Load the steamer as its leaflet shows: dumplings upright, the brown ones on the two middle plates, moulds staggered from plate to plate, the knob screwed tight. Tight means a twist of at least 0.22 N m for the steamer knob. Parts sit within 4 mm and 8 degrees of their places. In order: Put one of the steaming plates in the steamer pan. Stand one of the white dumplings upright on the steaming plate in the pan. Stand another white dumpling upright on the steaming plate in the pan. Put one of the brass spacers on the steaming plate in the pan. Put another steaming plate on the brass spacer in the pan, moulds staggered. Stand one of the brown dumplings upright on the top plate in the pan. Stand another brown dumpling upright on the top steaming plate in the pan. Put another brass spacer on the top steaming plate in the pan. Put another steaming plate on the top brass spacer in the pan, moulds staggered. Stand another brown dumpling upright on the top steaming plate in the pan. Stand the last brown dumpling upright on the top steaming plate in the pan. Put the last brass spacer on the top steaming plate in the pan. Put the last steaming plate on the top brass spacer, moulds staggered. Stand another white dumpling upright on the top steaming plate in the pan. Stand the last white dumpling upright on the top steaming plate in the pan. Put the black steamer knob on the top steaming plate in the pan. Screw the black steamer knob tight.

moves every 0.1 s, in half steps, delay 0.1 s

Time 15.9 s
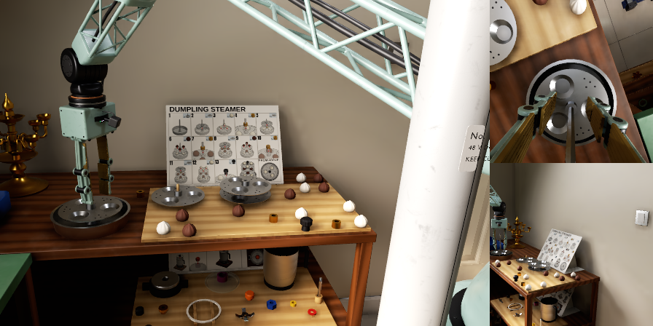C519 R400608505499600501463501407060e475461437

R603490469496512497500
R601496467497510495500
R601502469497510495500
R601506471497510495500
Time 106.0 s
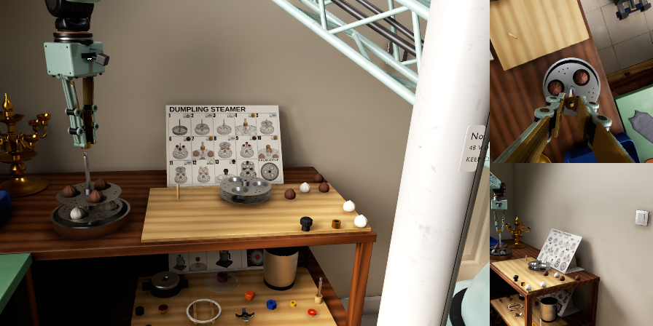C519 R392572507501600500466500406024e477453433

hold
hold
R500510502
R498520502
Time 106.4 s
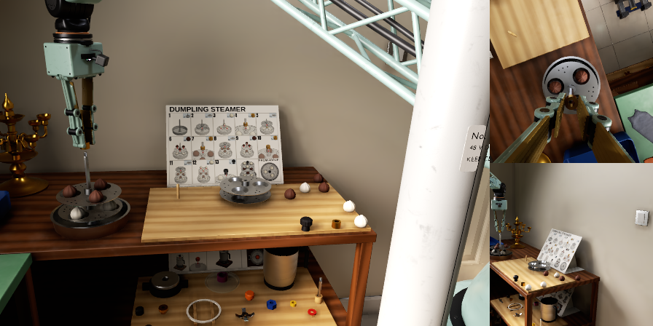C519 R392572507500600500467500406024e477453433

R498526500
R500524500
R500522500
R500524500
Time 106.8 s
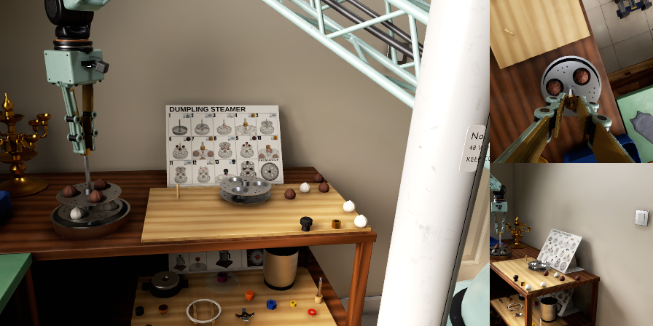C519 R392576507501600500467500406024e476455434

R500534500
R500548500
R500562500
R500566500
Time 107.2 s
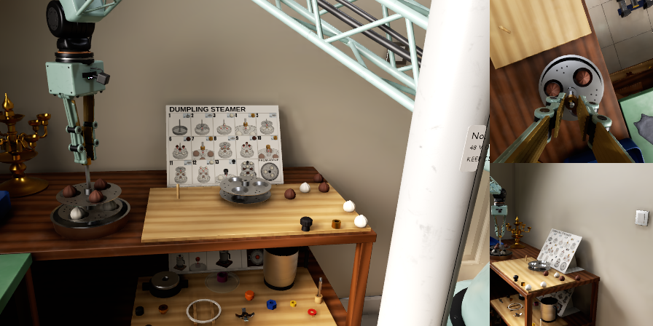C519 R392586507501600500467500406024e474460435

R500560500502500502500
R500546500
R500530500
R500522500
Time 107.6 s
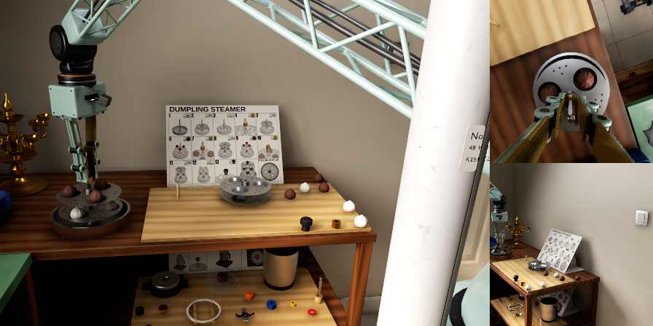C519 R392598507500600500467500406024e472465437

R500510500
hold
hold
R500502500500500500522
hold
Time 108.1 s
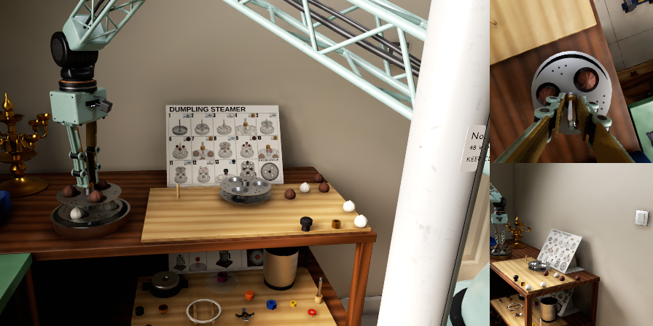C519 R392600507500600500467500406024e472465437

hold
hold
hold
hold
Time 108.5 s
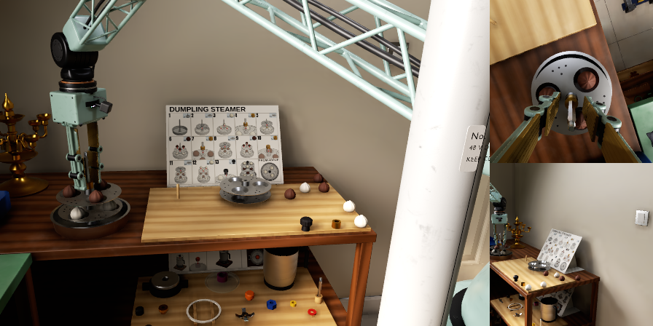C519 R392601507500600500467500406046e472465437

R500484500
R500456500
R500426498
R500408500
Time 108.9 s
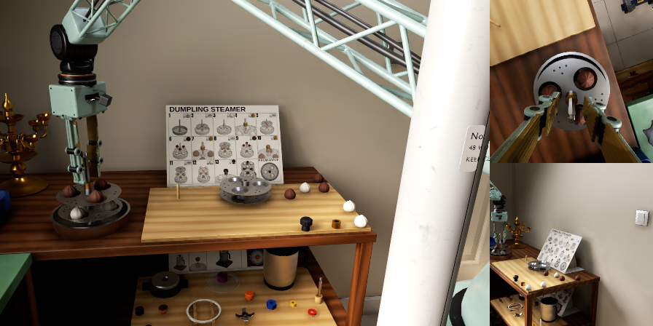C519 R392594507500600500467500406046e473463436

R500398500
R502394500
R511396506
R524402512
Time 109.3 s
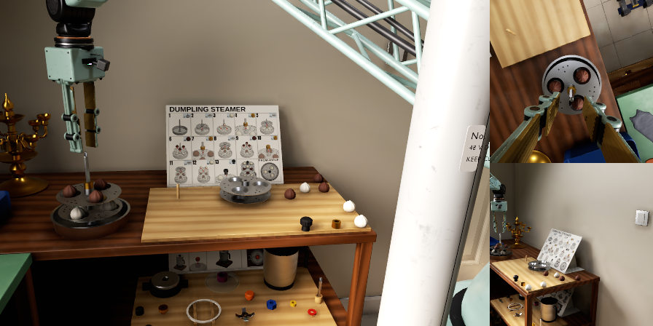C519 R393568508499600501467501406046e479450432

R547422522
R572450531498502498500
R588486540
R592516542
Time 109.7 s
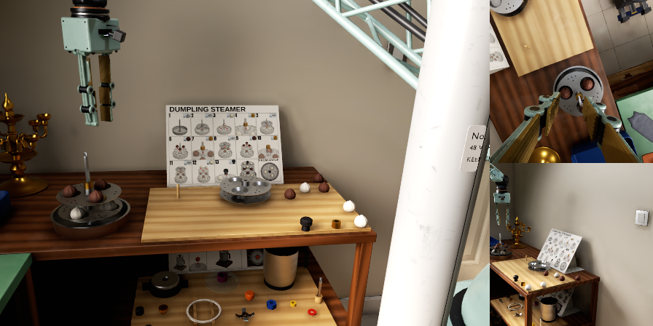C519 R407557514499600501466501406046e489441433

R592534542
R590540540
R589542538
R588544540
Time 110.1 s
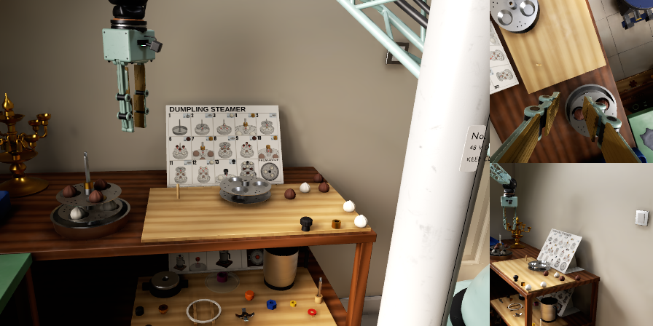C519 R427565523499600500466500406046e499437439

R588542540
R588540540500502498500
R588542540
R588544540
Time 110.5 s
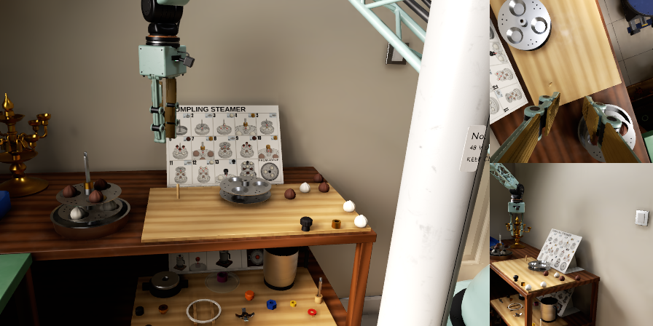C519 R444574531499600500465499406046e506437445

R589542538
R589542538
R588542540
R586544539
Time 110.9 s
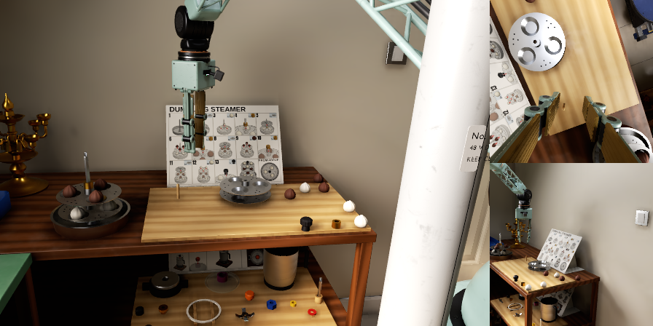C519 R464583540499600500465499406046e515438452

R586542539
R588542540
R589544538
R585548537502502498500
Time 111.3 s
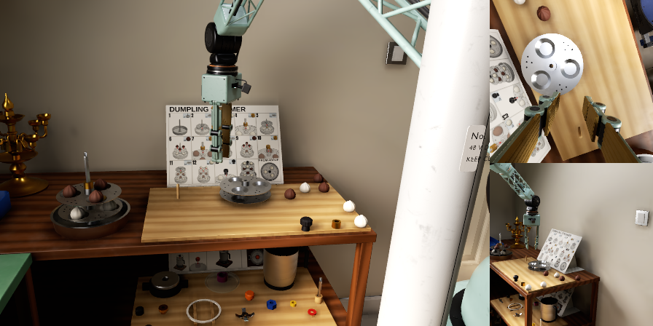C519 R486594550499600499465499406046e527443462

R573548533
R560544529
R541536519
R523528510
